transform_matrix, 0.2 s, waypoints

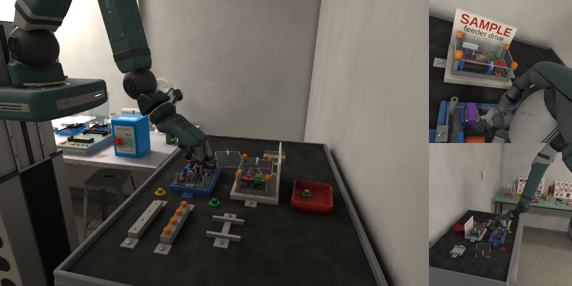R 542 -72 42, 19 23 -96, 85 -53 4, 0, tips 18 36 106, 19 56 108, 7 44 63. Base. Camera 711 -655 315, -21 92 -33, 97 23 1
matrix: 0.501 0.845 0.186 0.542 0.814 -0.533 0.229 -0.072 0.293 0.036 -0.955 0.042; gripper: 0.000; thumb: 0.018 0.036 0.106; index: 0.019 0.056 0.108; middle: 0.007 0.044 0.063
base: 0.000 0.000 0.000

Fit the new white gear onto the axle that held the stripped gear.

matrix: 0.536 0.842 0.065 0.541 0.806 -0.533 0.256 -0.071 0.250 -0.085 -0.965 0.026; thumb: 0.018 0.039 0.105; index: 0.019 0.052 0.105; middle: 0.007 0.045 0.063
